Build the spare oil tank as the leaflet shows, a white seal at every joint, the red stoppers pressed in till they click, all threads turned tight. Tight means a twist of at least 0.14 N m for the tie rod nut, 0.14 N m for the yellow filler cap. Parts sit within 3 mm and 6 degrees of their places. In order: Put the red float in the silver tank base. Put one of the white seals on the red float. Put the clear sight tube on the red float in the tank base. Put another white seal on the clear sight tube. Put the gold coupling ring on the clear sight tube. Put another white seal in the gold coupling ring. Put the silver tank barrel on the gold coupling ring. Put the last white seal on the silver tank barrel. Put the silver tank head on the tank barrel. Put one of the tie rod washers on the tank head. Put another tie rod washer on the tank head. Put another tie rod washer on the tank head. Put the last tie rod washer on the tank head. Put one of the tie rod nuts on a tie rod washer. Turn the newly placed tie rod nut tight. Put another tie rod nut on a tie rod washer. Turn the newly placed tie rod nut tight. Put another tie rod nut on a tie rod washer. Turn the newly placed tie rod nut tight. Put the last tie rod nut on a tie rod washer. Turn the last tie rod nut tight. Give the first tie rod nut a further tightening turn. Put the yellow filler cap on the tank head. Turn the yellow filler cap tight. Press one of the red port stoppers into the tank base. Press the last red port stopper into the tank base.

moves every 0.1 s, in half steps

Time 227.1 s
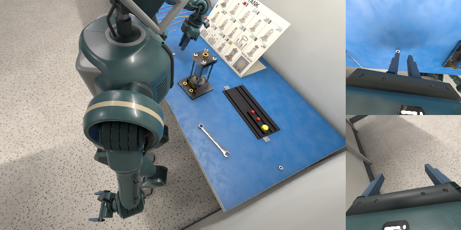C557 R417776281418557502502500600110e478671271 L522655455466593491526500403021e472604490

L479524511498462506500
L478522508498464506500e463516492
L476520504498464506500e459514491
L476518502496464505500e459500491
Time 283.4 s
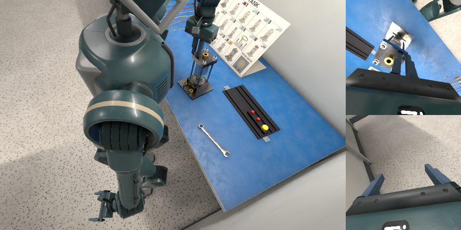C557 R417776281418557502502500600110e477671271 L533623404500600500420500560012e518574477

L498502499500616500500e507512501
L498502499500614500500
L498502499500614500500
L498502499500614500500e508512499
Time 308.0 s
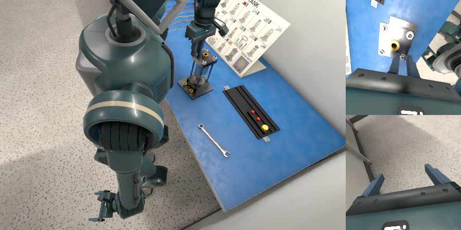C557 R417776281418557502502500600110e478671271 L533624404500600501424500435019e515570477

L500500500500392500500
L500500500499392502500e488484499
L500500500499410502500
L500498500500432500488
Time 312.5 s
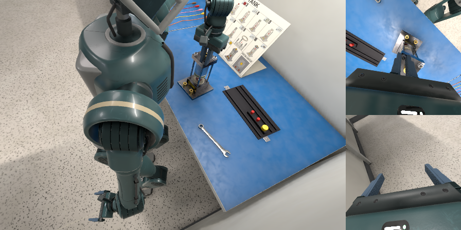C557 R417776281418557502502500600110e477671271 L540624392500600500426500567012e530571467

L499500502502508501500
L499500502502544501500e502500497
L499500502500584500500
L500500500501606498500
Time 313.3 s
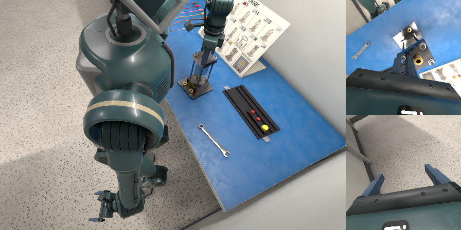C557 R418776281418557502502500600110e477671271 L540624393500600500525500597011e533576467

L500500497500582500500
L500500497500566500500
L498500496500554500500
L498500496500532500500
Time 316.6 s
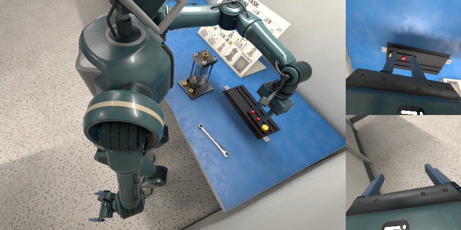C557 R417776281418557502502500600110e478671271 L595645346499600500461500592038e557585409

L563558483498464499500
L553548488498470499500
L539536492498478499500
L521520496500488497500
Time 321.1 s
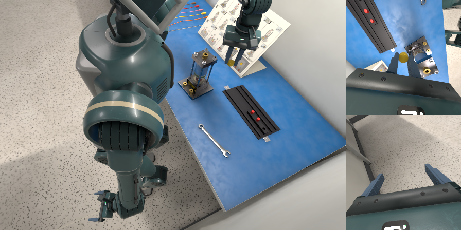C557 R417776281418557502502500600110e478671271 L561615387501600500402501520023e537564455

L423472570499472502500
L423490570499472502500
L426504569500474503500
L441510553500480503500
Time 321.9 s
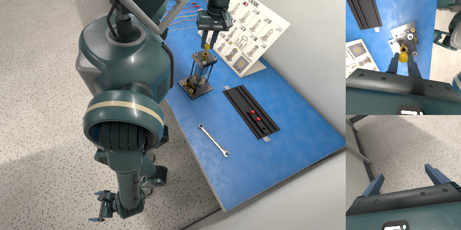C557 R417776281418557502502500600110e478671271 L542615405500600500400500496023e517568475

L501500498
hold
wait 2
L501510493500498500500
L501518486500496500500
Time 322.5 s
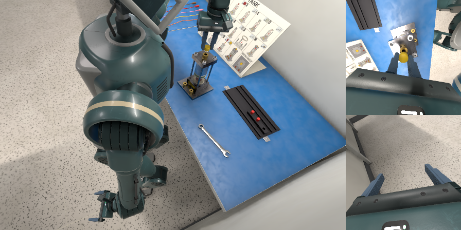C557 R417776281418557502502500600110e478671271 L542616404500600500400500495023e518568474

L501520488
L502514494
L501512498
L500510500
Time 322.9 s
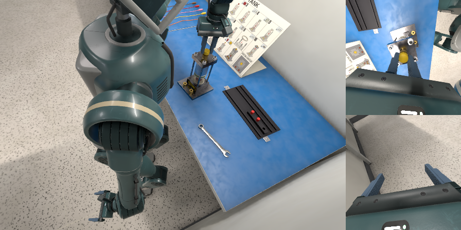C557 R417776281418557502502500600110e478671271 L542619402500600500400500494023e520569473

hold
L500504500
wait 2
L500504500500498500510
L500504500500488500508
L500504500500450500500
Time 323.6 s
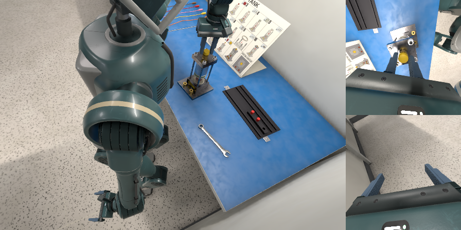C557 R417776281418557502502500600110e478671271 L542620402500600500400500493029e520569474

L500500500500410500500e490486503
L500498500497390500500
L500498500499386502500e486480499
L500500500499384502500
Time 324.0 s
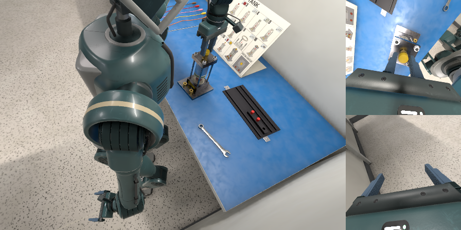C557 R417776281418557502502500600110e478671271 L542620402500600500431500428031e518566473

L500498500500384500500
L500500500500384500500e488480496
L502500501500384500500
L500500500499384502500
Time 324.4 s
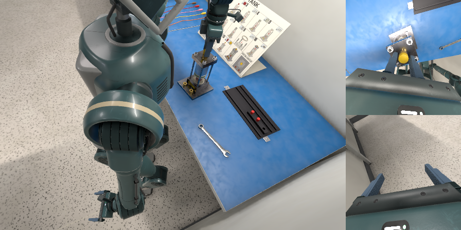C557 R417776281418557502502500600110e478671271 L542620402500600500507500400031e515562472

L500498500499386502500e486478495
L500500500500386500500
L500500500500386500500
L500500500499384502500
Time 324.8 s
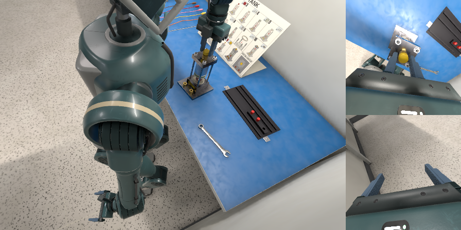C557 R418776281418557502502500600110e478671271 L542620402500600500571500429031e513558471

L502498501499388502500e495492496
L500500500500408500500
L500500500500432500487
L500500500500460500500
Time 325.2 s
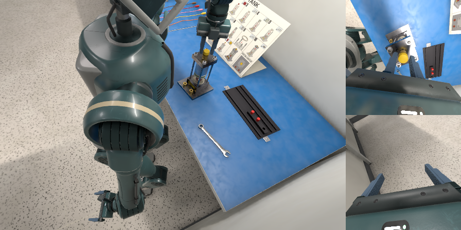C557 R417776281418557502502500600110e478671271 L542620402500600500600500494031e512556470

L500500500500488500500
L502500501500522500500
L502500501500554500500
L500500500500582500500
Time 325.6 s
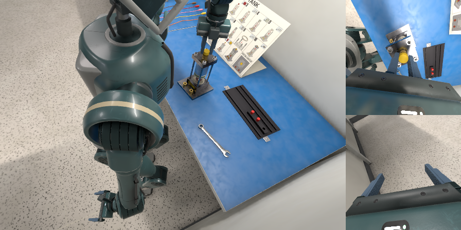C557 R417776281418557502502500600110e478671271 L542620402500600500600500494024e512557471

L500500500501602498500e512518507
L500500500501612498500
L500500500501614498500
L500500500501614498500e509518505
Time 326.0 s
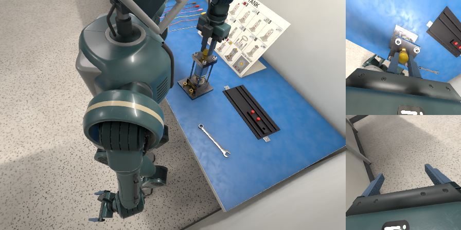C557 R417776281418557502502500600110e477671271 L542620402500600500563500423024e515562472

L500500500501614498500
L500500500501614498500
L500500500500614500500e509516505
L500500500500614500500
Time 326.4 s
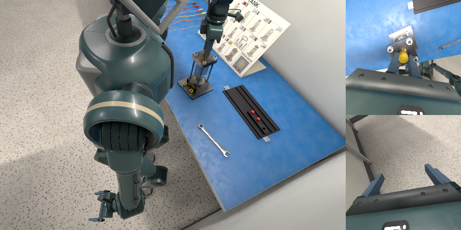C557 R417776281418557502502500600110e478671271 L542620402500600500486500401024e517565473

L500500500501614498500
L499500502501614498500e509516505
L499500502501612498500
L499500502501614498500
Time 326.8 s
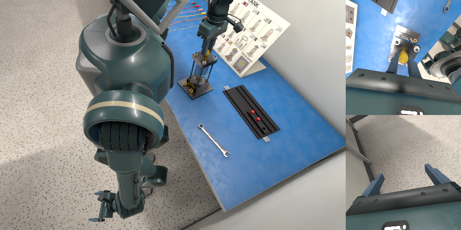C557 R418776281418557502502500600110e477671271 L542620402500600500425500434024e520569474

L500500500501614498500e509514502
L500500500501614498500
L500500500500614497500
L500500500500614497500e506512502
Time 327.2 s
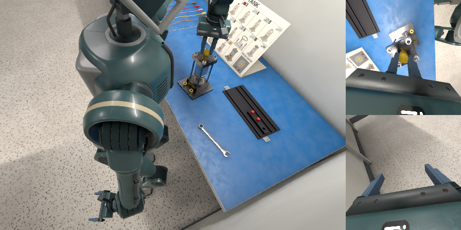C557 R417776281418557502502500600110e478671271 L542620402499600500402499519024e522572474

L500500500500614497500
L500500500500614497500
L500500500500614497500e504514501
L500500500500614497500
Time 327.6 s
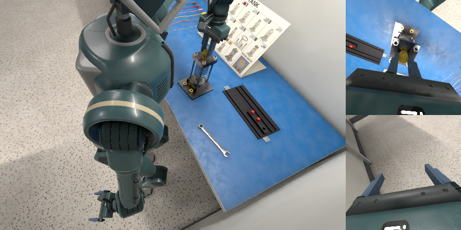C557 R417776281418557502502500600110e477671271 L542620402499600500447499585024e523575474

L500500500500614497500
L500500500498612499500e506516502
L500500500498612499500
L501500498498614499500e506512499
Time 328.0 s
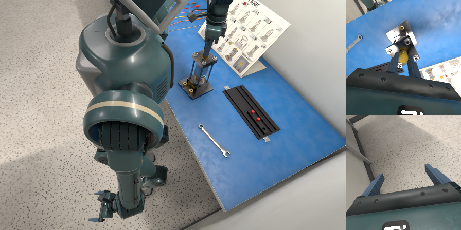C557 R418776281418557502502500600110e478671271 L542620402500600500515500599024e525578474

L501500498500606500500
L501500498500570500500
hold
hold
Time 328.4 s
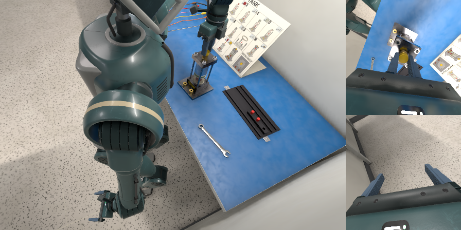C557 R417776281418557502502500600110e478671271 L542620403500600500569500572024e526580474

hold
L500500497498498499510
L501500498498488499508
L501500498500450500500
L501500498500410500500e492482501
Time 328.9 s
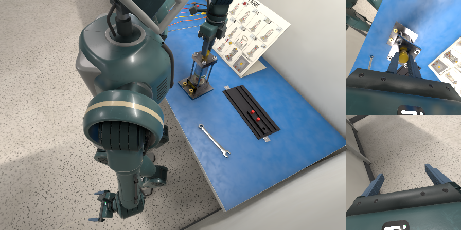C557 R417776281418557502502500600110e478671271 L542620403500600500559500581024e526580474

L501500498500388500500
L500500500500382500500
L500500500499382502500e490486503
L499500502499384502500
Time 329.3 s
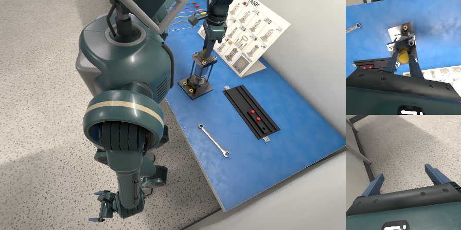C557 R417776281418557502502500600110e477671271 L542620402500600500481500598032e524577474

L500500500500384500500
L500500500500384500500e490484500
L500500500500384500500
L500500500499384502500
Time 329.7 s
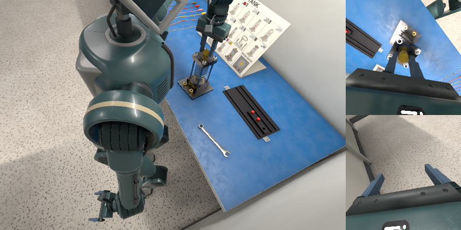C557 R417776281418557502502500600110e478671271 L542620402500600500415500552032e522573474

L500500500499384502500e490482500
L500500500500384500500
L500500500500384500500
L500500500500384500500e490484500
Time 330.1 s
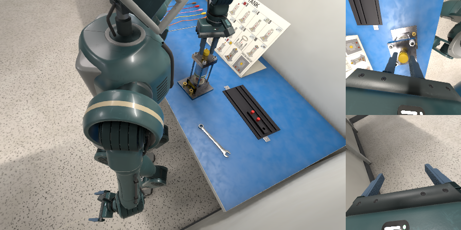C557 R417776281418557502502500600110e477671271 L542620402500600500402500482032e521570474

L500500500499384502500
L500500500500384500500
L500500500500386500500e488482499
L500500500500384500500
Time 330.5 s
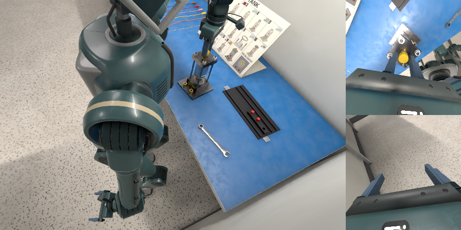C557 R417776281418557502502500600110e478671271 L542620402500600500456500410032e518567473

L500498500499384502500
L500500500499384502500e487480497
L502500501500384500500
L500500500500384500500
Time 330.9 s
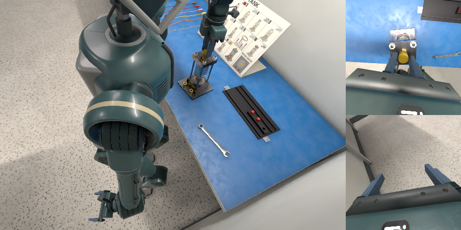C557 R417776281418557502502500600110e478671271 L542620402500600500537500407032e516563473

L500500500500384500500
L500500500499388502500e486478495
L500500500499408502500
L500498500500432500487
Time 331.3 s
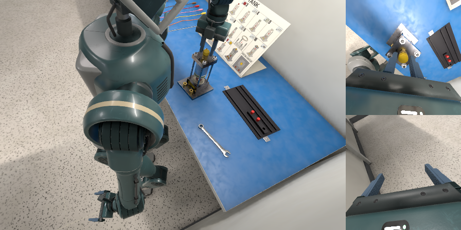C557 R418776281418557502502500600110e478671271 L542620402500600500591500459032e514559472

L500500500500460500500
L500500500500490500500
L500500500500540500500
L500502500500586500500e509514505
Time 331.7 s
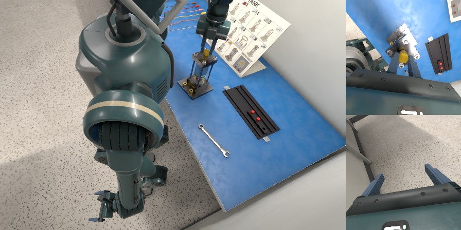C557 R417776281418557502502500600110e478671271 L542620402500600500594500465024e514559471

L500502500500610500495
L500502500501614498500
L500502500501614498500
L500502500501614498500e509516505
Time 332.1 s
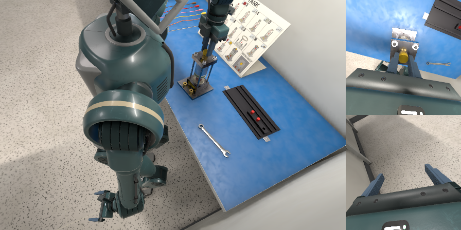C557 R417776281418557502502500600110e477671271 L542620402500600500540500408024e516563473

L500502500501612498500
L500502500501612498500
L500502500500614500500e509518505
L500502500500614500500
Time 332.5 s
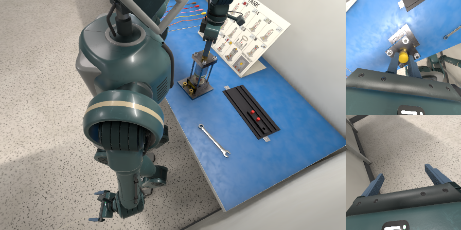C557 R417776281418557502502500600110e477671271 L542620402500600500471500404024e518567473

L500502500501612498500
L499502502501612498500e509514502
L499502502501614498500
L500502500501614498500
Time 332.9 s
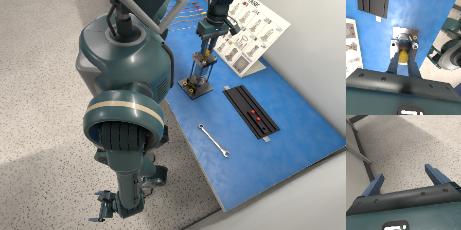C557 R418776281418557502502500600110e477671272 L542620402500600500406499465024e520570474

L500502500501614498500e508512499
L500502500500614497500
L500502500500612497500
L500502500500612497500e506514502
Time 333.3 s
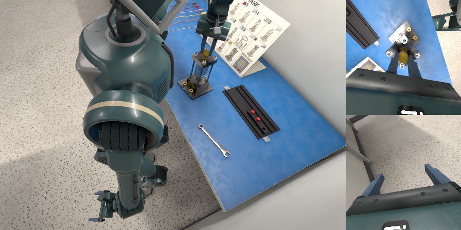C557 R417776281418557502502500600110e477671271 L542620402499600500410499544024e522573474

L500502500500614497500
L500502500500614497500
L500502500500614497500e506516502
L500502500498614499500
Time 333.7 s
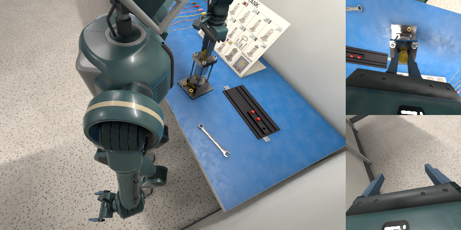C557 R417776281418557502502500600110e477671271 L542620402500600500460499592024e524576474

L500502500498612499500
L500502500498612499500e505512496
L501502498498612499500
L501502498500606500500
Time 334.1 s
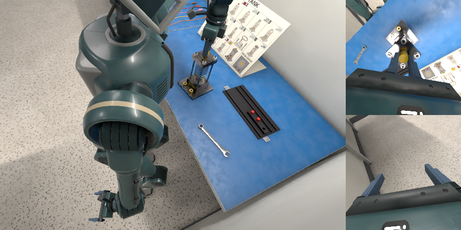C557 R417776281418557502502500600110e478671271 L542620403500600500548500588024e525579474

L501502498500570500500
hold
hold
hold
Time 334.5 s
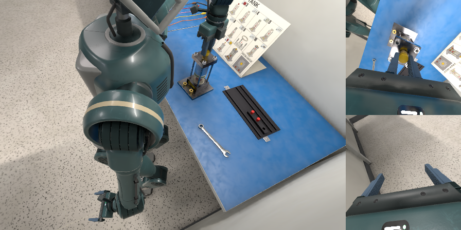C557 R417776281418557502502500600110e478671271 L542620403500600500573500569024e526581474

L500502497498498499510
L500502497498488499508
L500500500500450500500e493488502
L502500501500410500500
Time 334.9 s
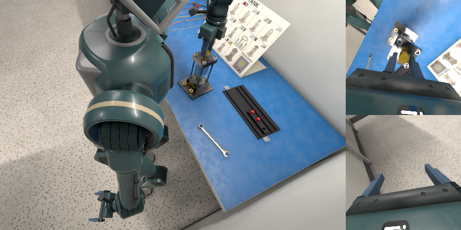C557 R418776281418557502502500600110e478671271 L542620402500600500562500579032e526580474

L500498500500388500500
L500500500499384502500e492486501
L500500500499384502500
L500500500499384502500e489482501
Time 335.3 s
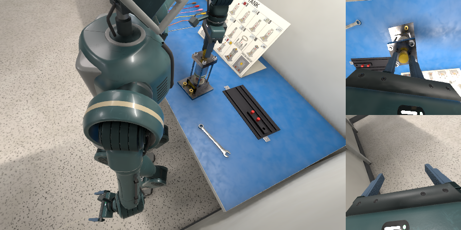C557 R417776281418557502502500600110e477671271 L542620402500600500476500597032e524577474

L500500500500384500500
L500500500500384500500
L500500500500384500500e491482498
L500500500499384502500
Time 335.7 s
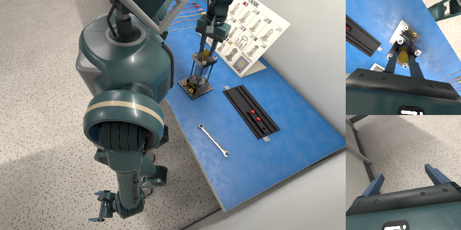C557 R417776281418557502502500600110e477671271 L542620402500600500412500547032e522574474

L500498500499384502500
L500500500499384502500
L502500501500384500500e488482499
L500500500500384500500
